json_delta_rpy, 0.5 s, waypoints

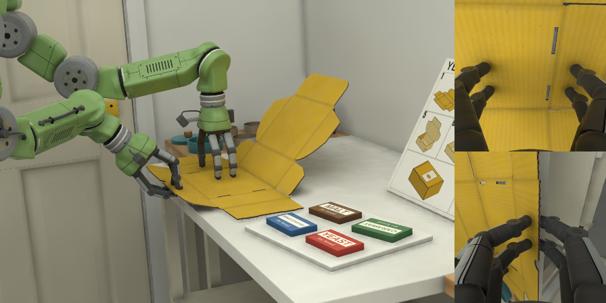R 392 -48 26, 69 0 -73, -73 0 -69, 0, tips 18 -5 144, 18 10 146, -18 10 146, -18 -5 143. L 534 85 18, 0 2 -100, 0 100 2, 105, tips 18 60 147, 18 -60 146, -18 -61 146, -18 61 147. Base. Camera 10 -1593 467, 30 92 -23, 94 -33 -7

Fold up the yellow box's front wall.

{"right": {"position": {"x": 0.6, "y": 0.3, "z": 2.2}, "rotation": {"roll": 0.1, "pitch": 0.0, "yaw": 0.0}, "thumb": {"thumb_x": 0.0, "thumb_y": 7.8, "thumb_z": -3.8}, "index": {"index_x": 0.0, "index_y": -16.0, "index_z": -8.1}, "middle": {"middle_x": 0.0, "middle_y": -18.2, "middle_z": -9.5}, "ring": {"ring_x": 0.0, "ring_y": 12.8, "ring_z": -6.0}}, "left": {"position": {"x": -0.7, "y": 1.8, "z": -6.8}, "rotation": {"roll": 1.2, "pitch": -0.1, "yaw": 0.1}, "grip": 0.84, "thumb": {"thumb_x": 0.0, "thumb_y": -0.7, "thumb_z": 0.3}, "index": {"index_x": 0.0, "index_y": -0.4, "index_z": 1.4}, "middle": {"middle_x": 0.0, "middle_y": -0.3, "middle_z": 0.8}, "ring": {"ring_x": 0.0, "ring_y": 0.2, "ring_z": 0.2}}}
